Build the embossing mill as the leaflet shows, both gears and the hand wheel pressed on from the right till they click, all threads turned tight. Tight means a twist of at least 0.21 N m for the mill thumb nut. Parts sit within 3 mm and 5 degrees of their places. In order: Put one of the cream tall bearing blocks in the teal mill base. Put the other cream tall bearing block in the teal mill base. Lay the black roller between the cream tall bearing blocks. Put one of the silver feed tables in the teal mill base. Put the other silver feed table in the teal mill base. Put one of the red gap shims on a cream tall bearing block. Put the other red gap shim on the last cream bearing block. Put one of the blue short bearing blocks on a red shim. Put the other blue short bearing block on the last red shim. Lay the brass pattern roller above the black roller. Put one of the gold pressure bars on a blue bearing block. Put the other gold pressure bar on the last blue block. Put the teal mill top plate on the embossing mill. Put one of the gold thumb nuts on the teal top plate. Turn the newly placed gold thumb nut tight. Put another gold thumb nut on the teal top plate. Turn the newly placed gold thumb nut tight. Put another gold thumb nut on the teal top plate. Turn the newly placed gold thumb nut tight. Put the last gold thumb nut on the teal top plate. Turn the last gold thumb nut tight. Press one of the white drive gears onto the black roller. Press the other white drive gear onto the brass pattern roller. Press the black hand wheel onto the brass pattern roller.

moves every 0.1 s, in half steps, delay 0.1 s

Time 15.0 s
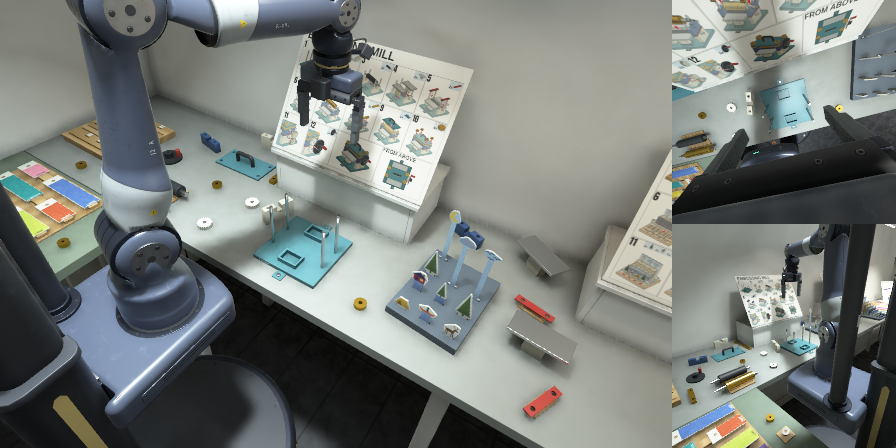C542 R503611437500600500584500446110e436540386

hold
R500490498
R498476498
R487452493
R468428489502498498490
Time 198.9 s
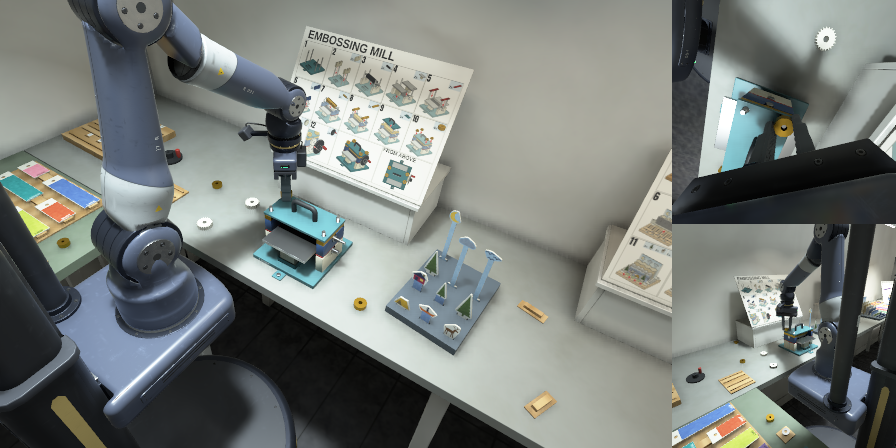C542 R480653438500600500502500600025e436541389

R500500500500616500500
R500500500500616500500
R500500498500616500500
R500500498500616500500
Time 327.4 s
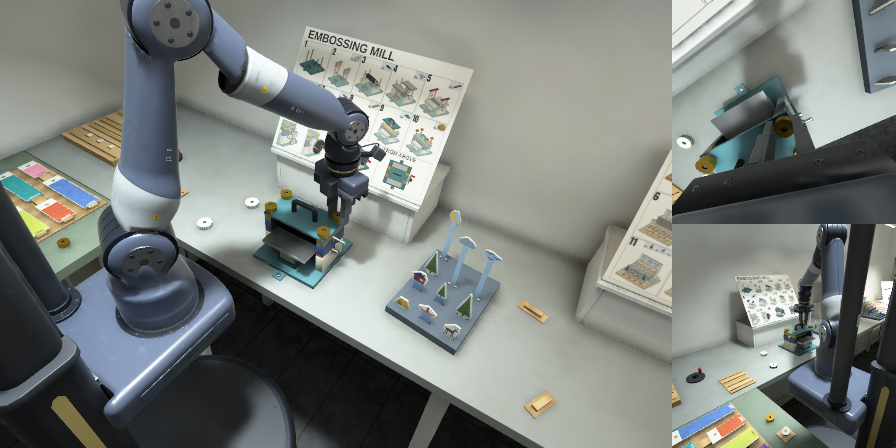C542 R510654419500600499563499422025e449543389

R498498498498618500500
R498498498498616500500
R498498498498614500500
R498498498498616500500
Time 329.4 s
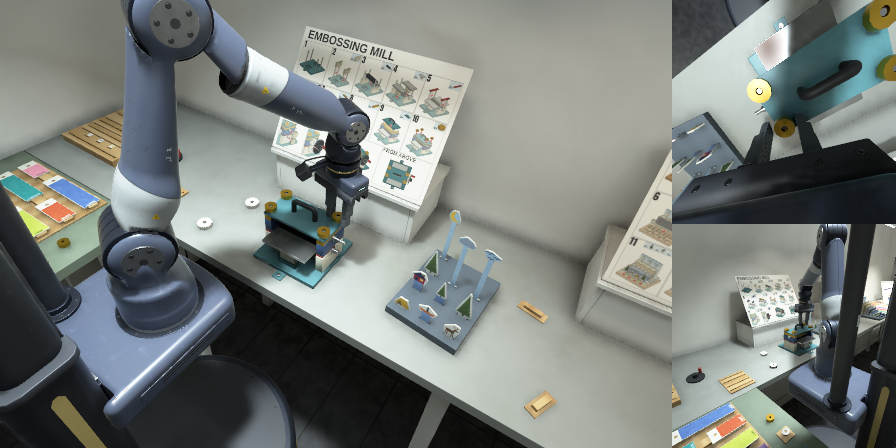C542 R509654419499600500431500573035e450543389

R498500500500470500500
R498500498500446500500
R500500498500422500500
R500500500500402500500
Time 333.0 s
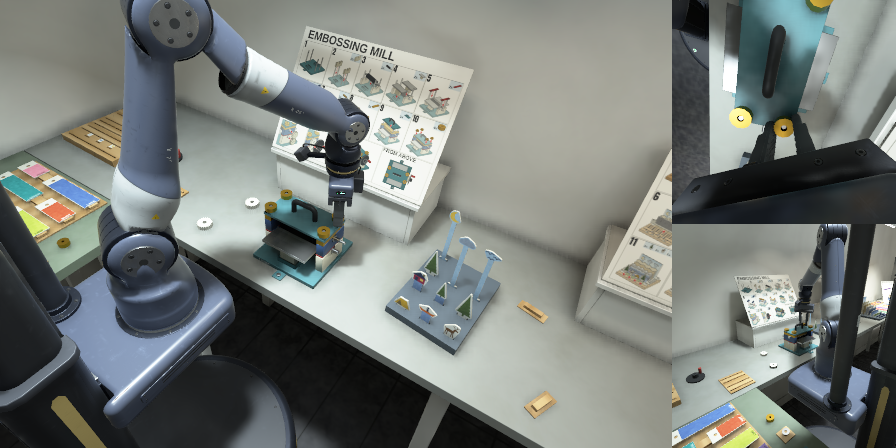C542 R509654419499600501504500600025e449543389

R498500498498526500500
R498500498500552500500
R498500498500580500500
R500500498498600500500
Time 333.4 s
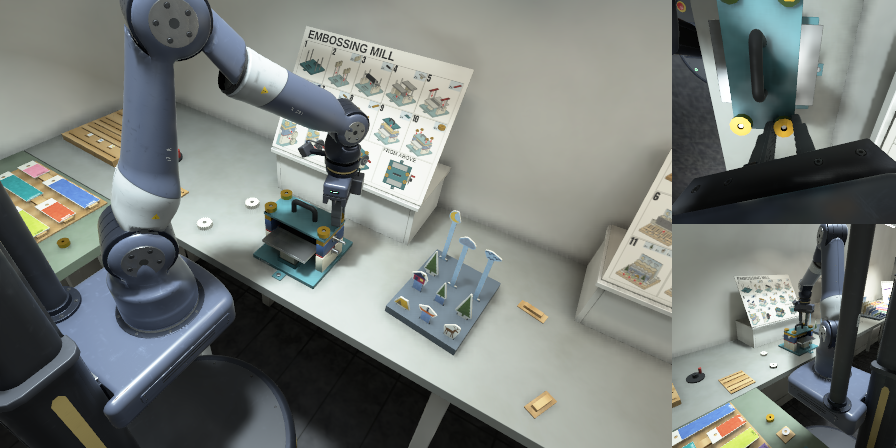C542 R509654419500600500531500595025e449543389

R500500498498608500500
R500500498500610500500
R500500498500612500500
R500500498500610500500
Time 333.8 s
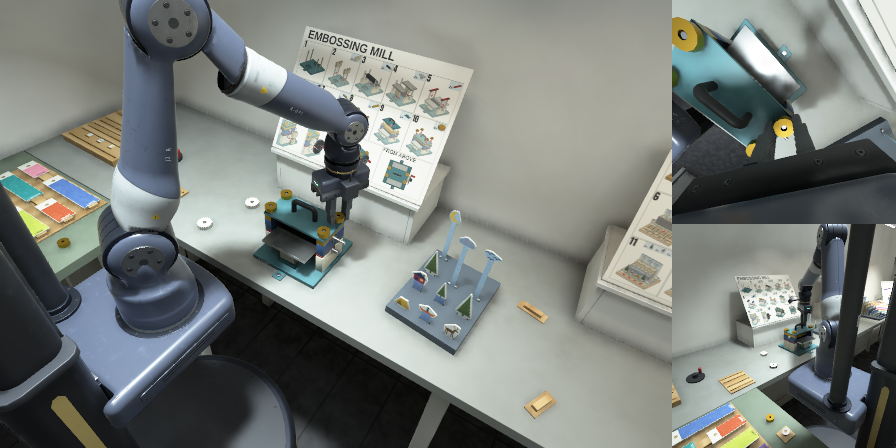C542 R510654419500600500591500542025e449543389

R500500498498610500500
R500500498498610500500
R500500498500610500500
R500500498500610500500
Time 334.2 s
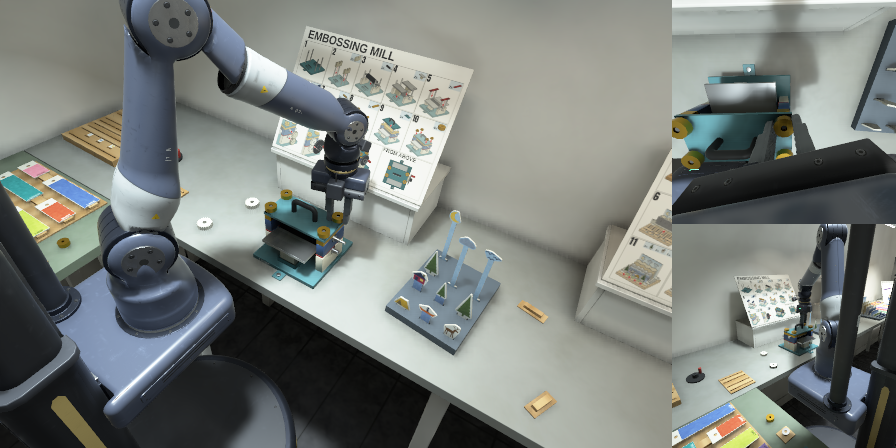C542 R509654419501600499592499460025e449543389

R500500498498610500500
R500500498498612500500
R498500498498610500500
R498500498498610500500
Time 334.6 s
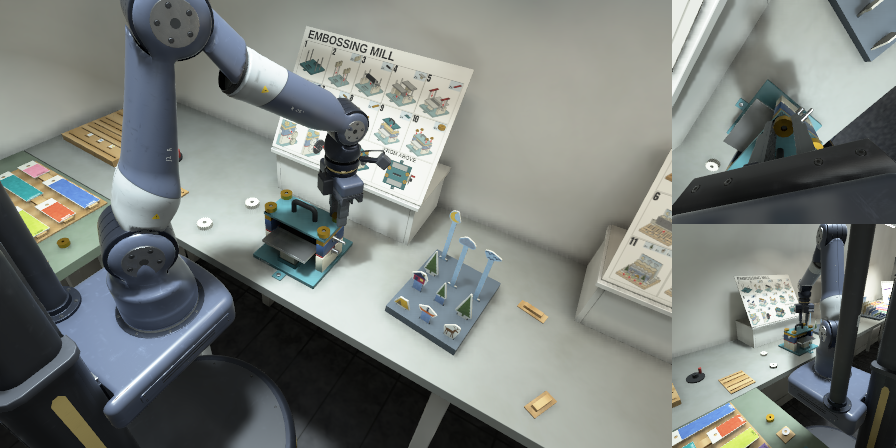C542 R509654419500600499532499405025e449543389

R498500498498612500500
R498500498498612500500
R498500498498610500500
R498500498498610500500
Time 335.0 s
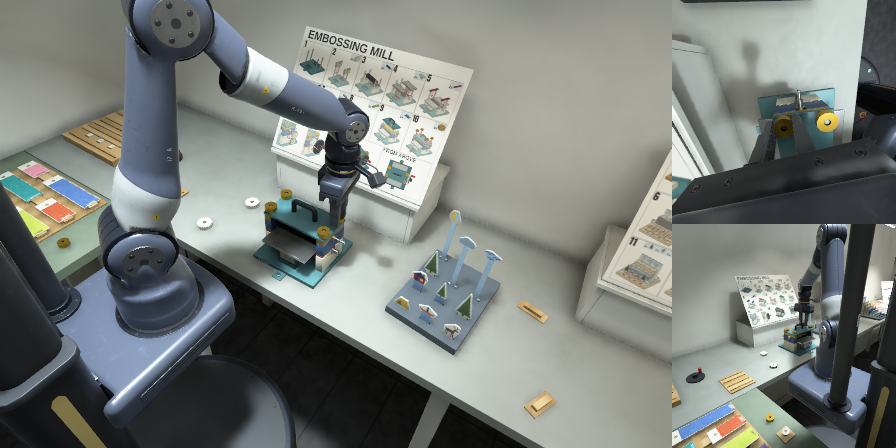C542 R509654419500600499451499413025e450544389

R498500498498610500500
R498500498498610500500
R498500498498610500500
R498500498498612500500
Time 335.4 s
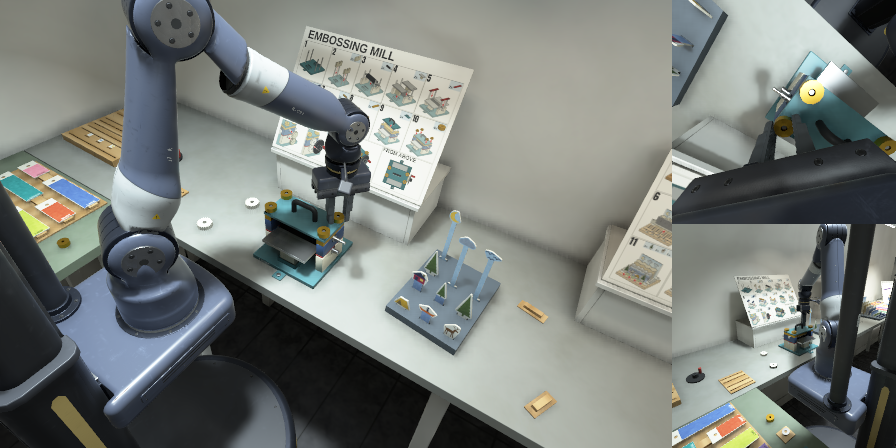C542 R509654419499600500402499478025e450544389

R498500498498612500500
R498500498498606502500
R498500498498588502500
R498500498500566500500
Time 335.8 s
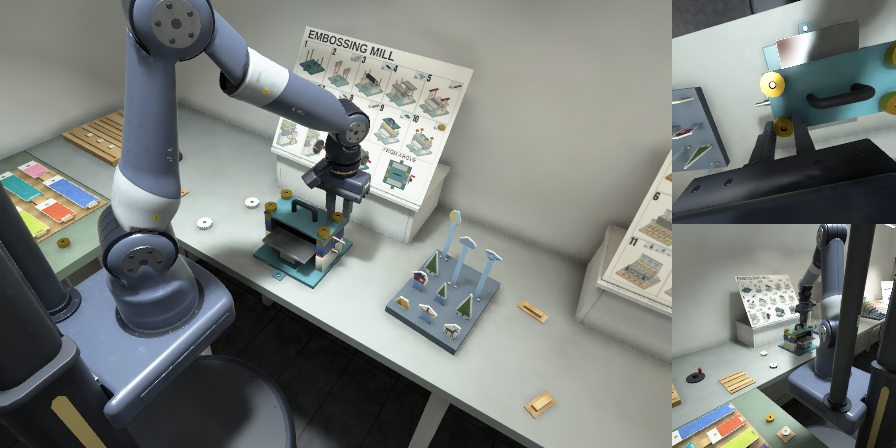C542 R509654419499600500417499556025e450544389

R498500498500536500500
hold
R498500498500502500500
hold
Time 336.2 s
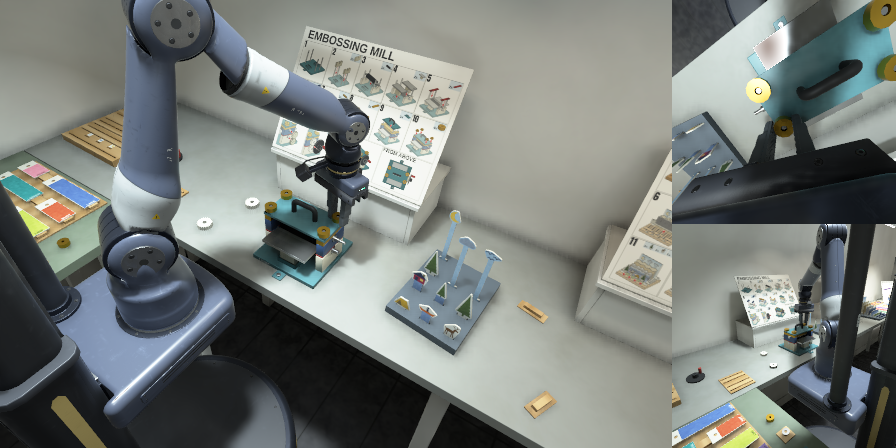C542 R509654419499600500432500573025e450544389

hold
R498500498500498500510
R498500498500496500500
R500498500500494500500
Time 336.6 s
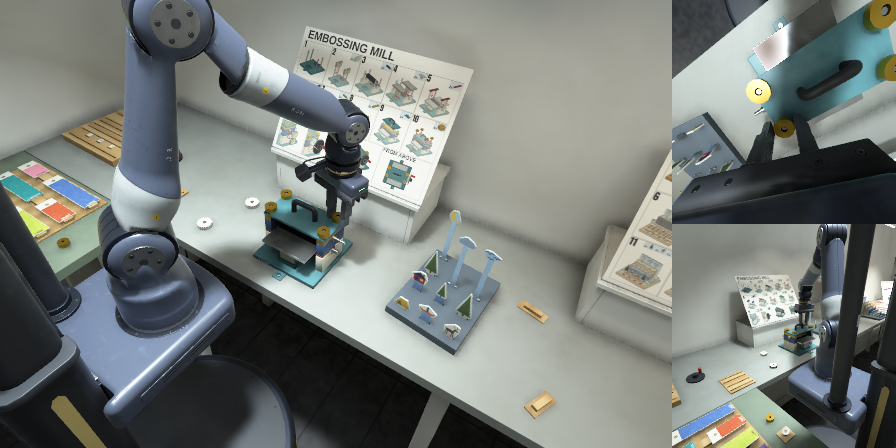C542 R509654419499600500432499573034e450544389

R500498500500490500500
R500500500500470500500
R500500500500446500500
R500500500500420500500
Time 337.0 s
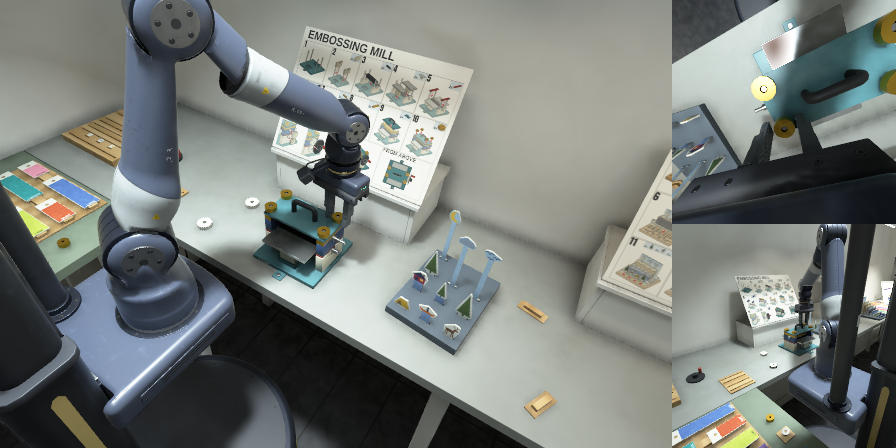C542 R509654419499600500420499561035e450544389

R500500500500400500500
R500498500500394500500
R500498500500392500500
R500500498500390502500
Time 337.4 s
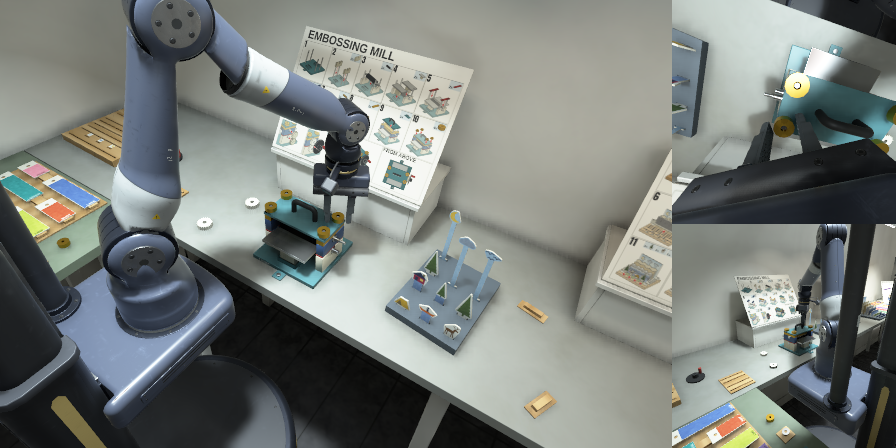C542 R509654419499600499400499491035e450544389

R500500498500388502500
R500500498502390500500
R498500500502392500500
R500498500500390500500
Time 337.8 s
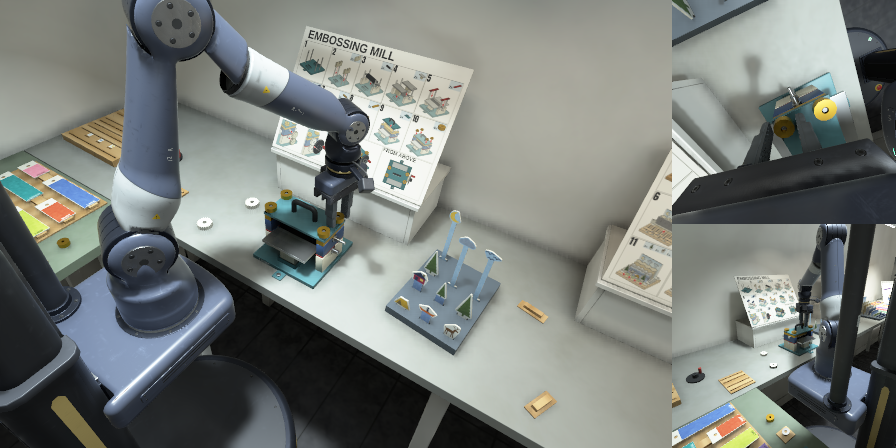C542 R510654419500600499440499420035e450544389

R500498500500390500500
R500500500500392500500
R500500498500392500500
R500500498500392502500
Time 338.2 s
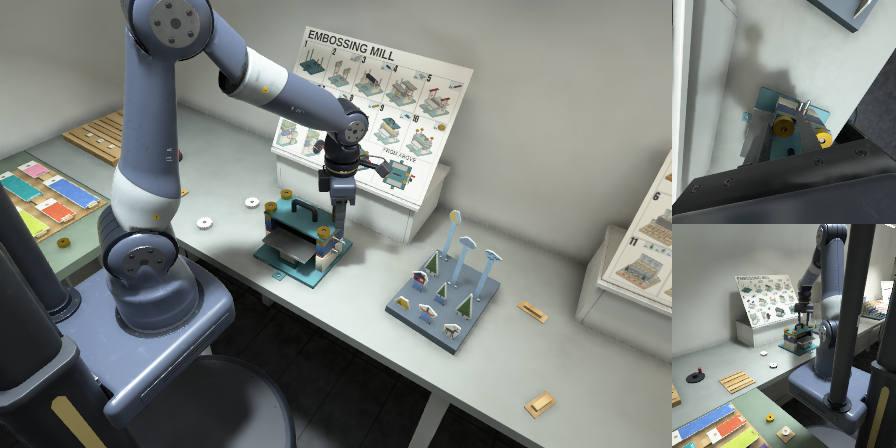C542 R510654419501600499519499402035e449543389

R498500500500388502500
R498500500500390500500
R500498500500390500500
R500498500500390500500
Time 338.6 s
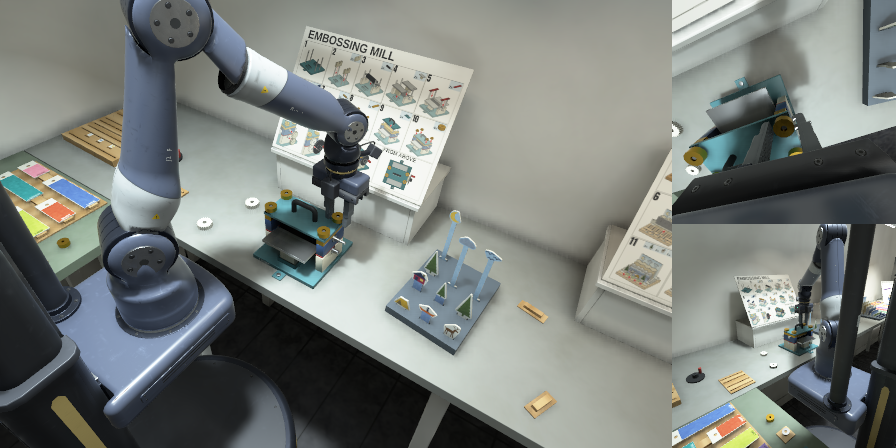C542 R509654419501600499586499448035e449543389

R500500500500390500500
R498500498500392500500
R498500498500390502500
R500498500500390502500
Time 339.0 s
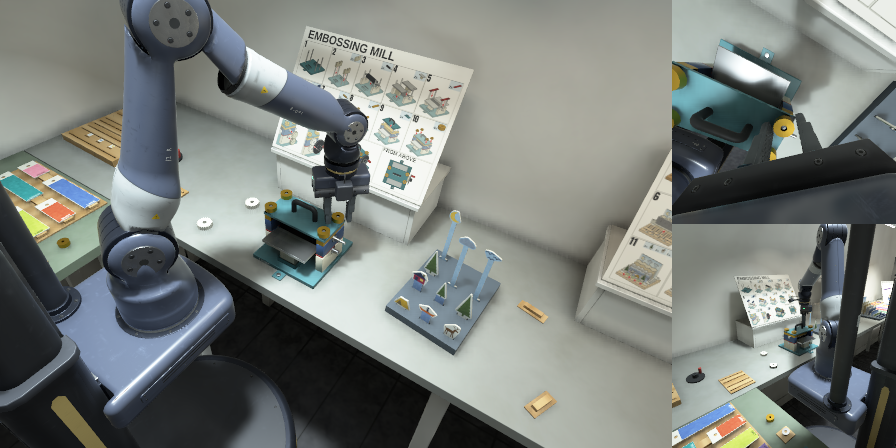C542 R509654419501600499596500529035e449543389

R500498500502390500500
R500500500502390500500
R500500500500394500500
R500500500500412500500
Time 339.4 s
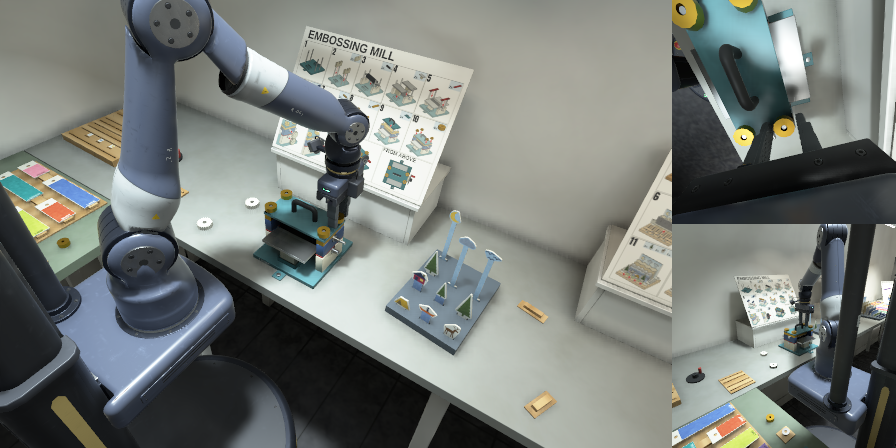C542 R510654419500600500543500590035e450543389

R498500500500436500500
R498500498500464500500
hold
R500498500
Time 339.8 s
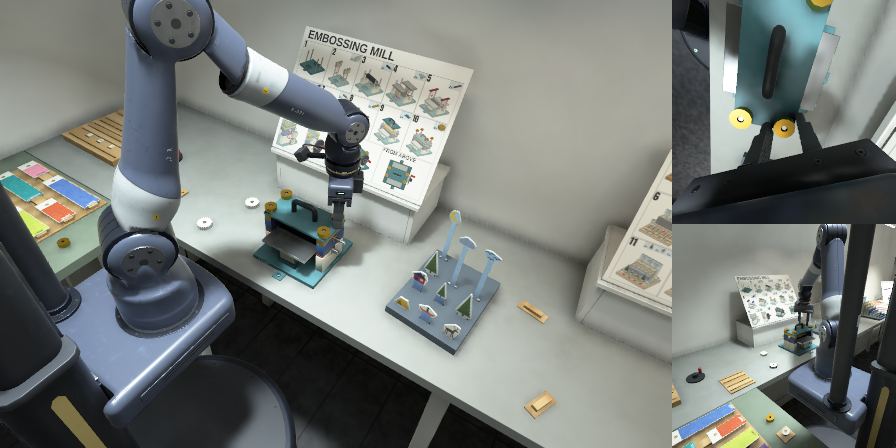C542 R509654419499600500503500600035e450544389

hold
R500498500500500500480
hold
hold
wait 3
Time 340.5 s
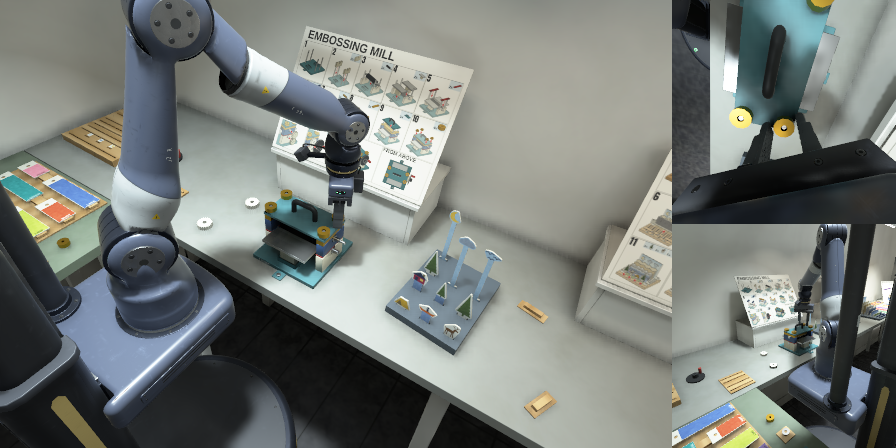C542 R509654419499600500504500600035e450544389

hold
hold
R500500500500504500500
R500500500500524500500
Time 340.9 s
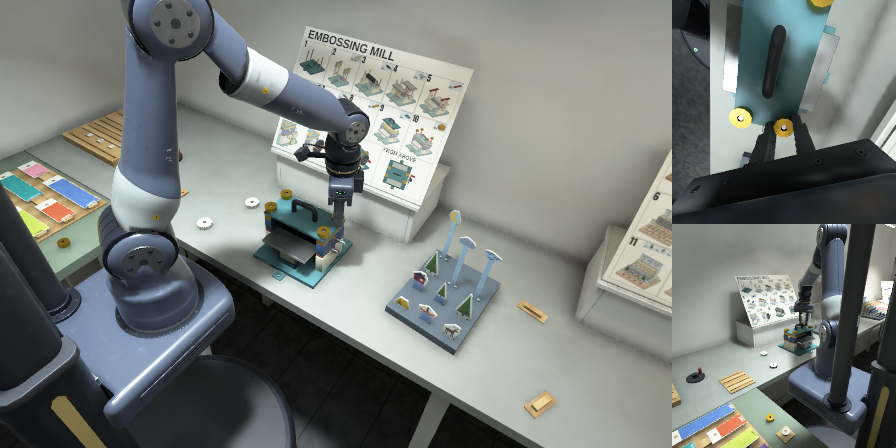C542 R509654419499600500504500600025e450544389

R500500500500550500500
R500500498500578500500
R500500498500598498500
R500500498500604498500
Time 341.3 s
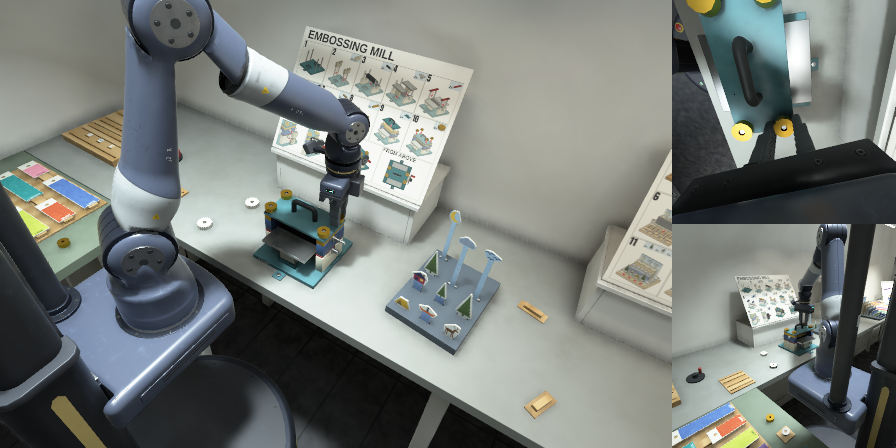C542 R509654419500600500547500588025e450543389

R500500498500606500500
R500500498500608500500
R500500498500606500500
R500500498498608500500
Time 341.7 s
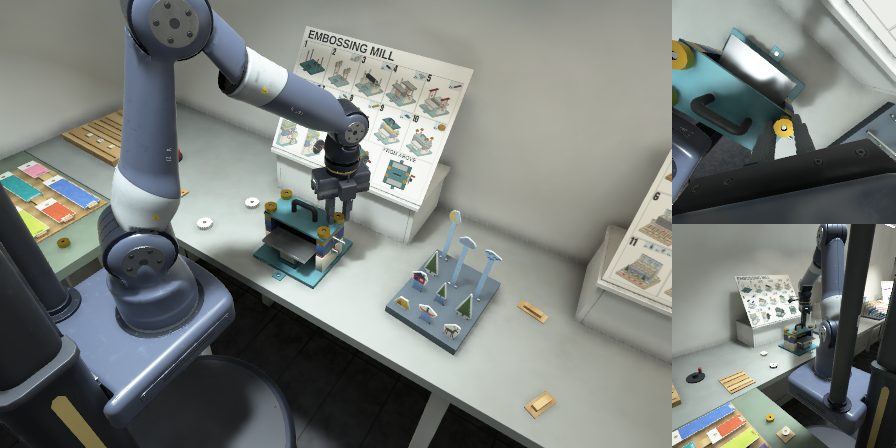C542 R509654419500600500596500527025e449543389

R500500498498608500500
R500500498498606500500
R500500498498606500500
R500500498498608500500
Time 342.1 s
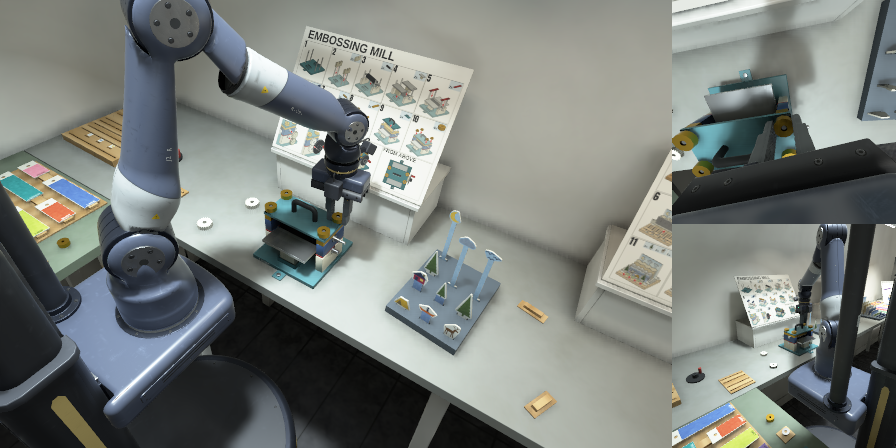C542 R510654419500600499585500448025e449543389

R500500498498606498500
R500500498498606498500
R500500498498608500500
R500500498498608500500
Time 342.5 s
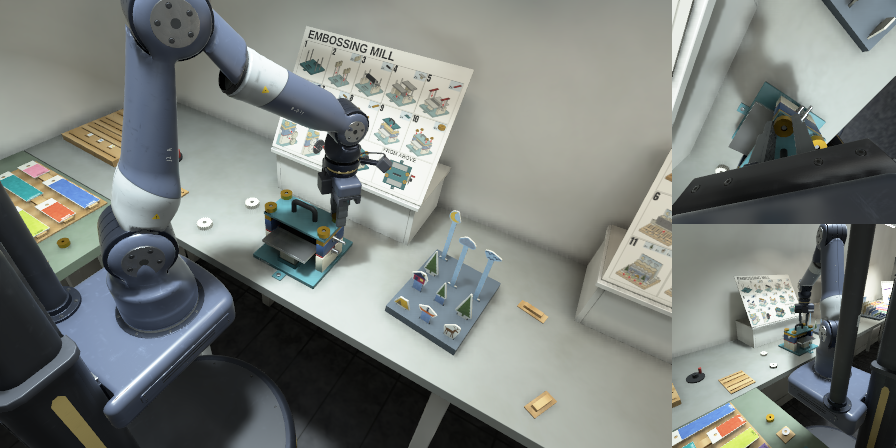C542 R510654419500600499521499402025e450543389

R500500498498608500500
R500500498498606500500
R500500498498604500500
R498500498498588500500
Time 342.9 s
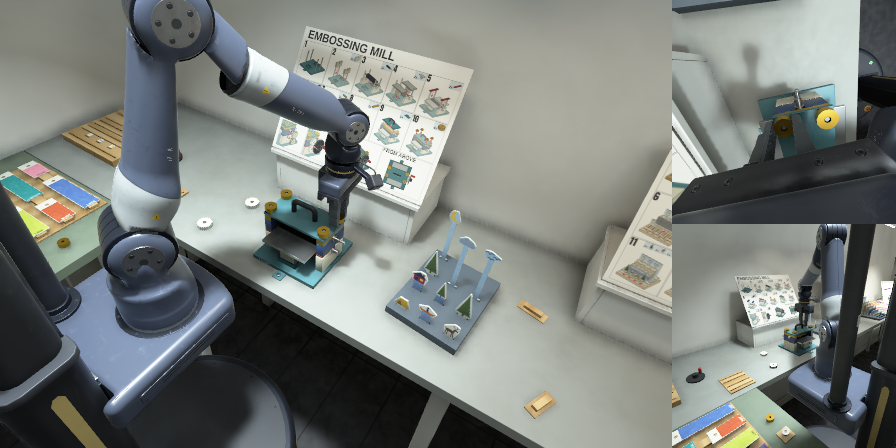C542 R510654419499600499444499417025e450544389

R498500498498566500500
R498500498498552500500
R500500498498544500500
R500500498498534500500
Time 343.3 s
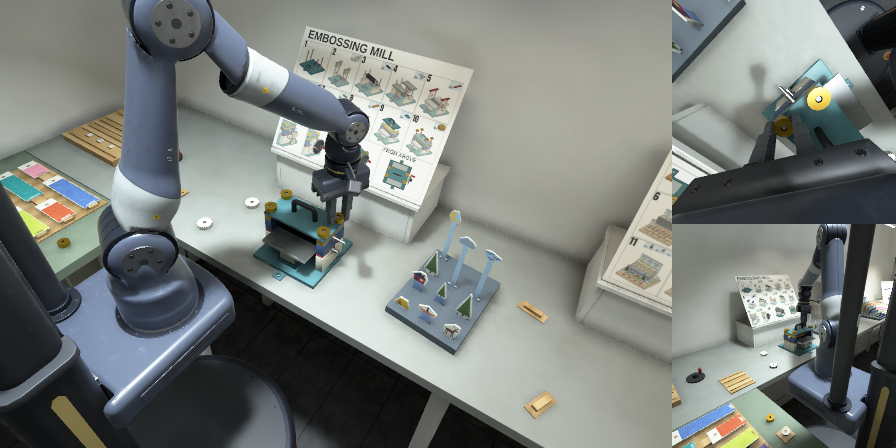C542 R510654419500600499412499452025e450544389

R498500498500524500500
R498500500500514500500
hold
hold
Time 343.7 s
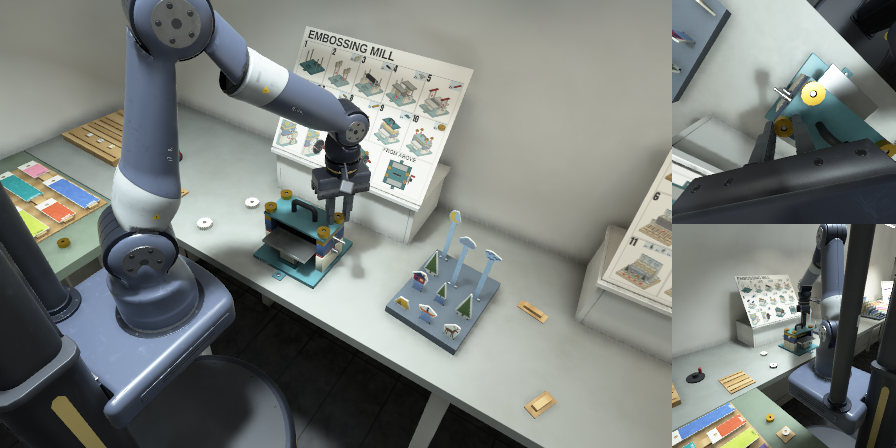C542 R510654419500600499406499465025e450544389

R500500500500504502510
hold
hold
hold
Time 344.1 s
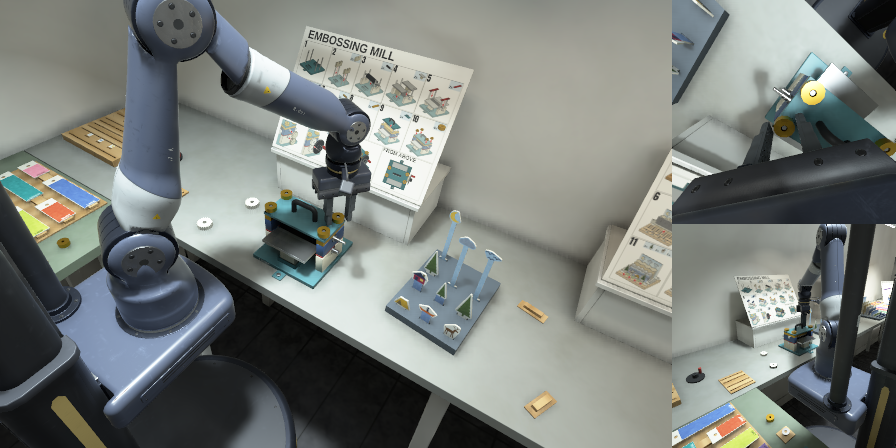C542 R510654419499600499406498466035e450544389

hold
hold
R498486498
R498468498
R498440500
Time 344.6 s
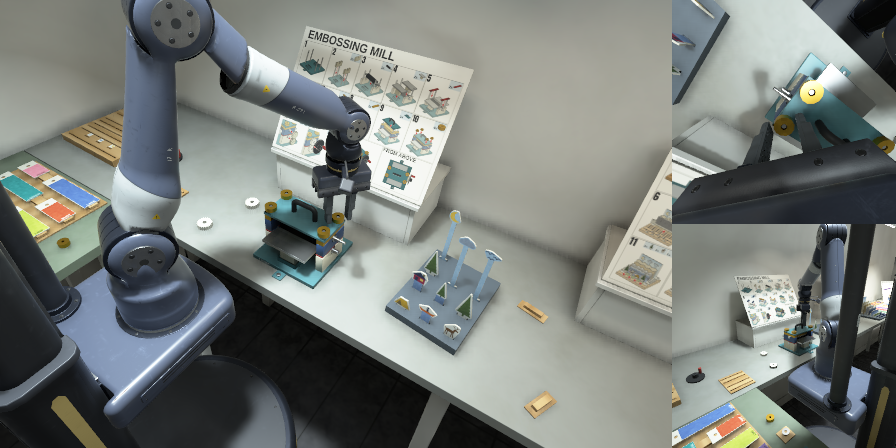C542 R509652419499600499406498466035e450544389

R495422503497498497500
R481428512493494496500
R462448527487488495520
R439480546479482491500
